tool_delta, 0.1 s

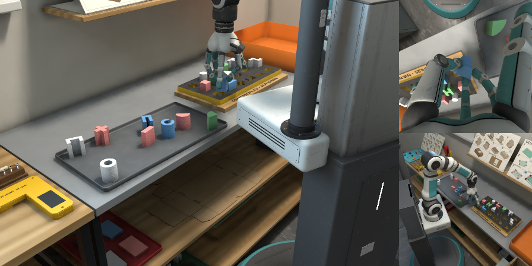R 67 493 1275, -2 100 -2, -90 -1 44, 28, tips 0 -22 146, 109 -35 133, 13 17 146, -14 19 146, -106 -34 135. Base. Camera 1410, -1 48 88, 100 2 0

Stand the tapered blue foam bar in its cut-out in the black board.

R449496498500499535497t500501500i500500500m499499500r501499499l500500500 B500500500
